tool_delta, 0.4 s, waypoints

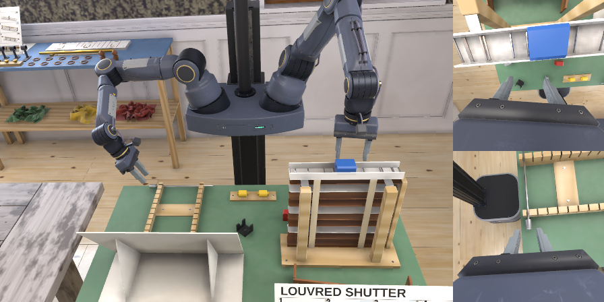R -382 954 1170, 47 88 -3, -6 0 -100, 34. L 313 710 919, 0 100 0, -97 0 24, 64. Base. Camera 1019, -4 59 81, 100 7 0

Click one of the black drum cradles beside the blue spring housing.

R500500500 L413478620500500530500 B500500500
